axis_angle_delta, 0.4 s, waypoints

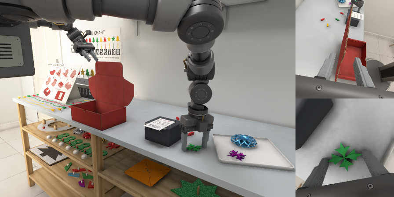R 503 -506 814, 4 4 -100, 76 -65 0, 75. L 632 144 1117, -9 -76 -64, -99 11 1, 40. Base. Camera -158 -708 1149, 83 51 -22, 52 -85 1

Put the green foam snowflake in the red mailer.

right position: 0.0 0.0 0.0; gripper: 7.0
left position: 0.0 0.0 0.0
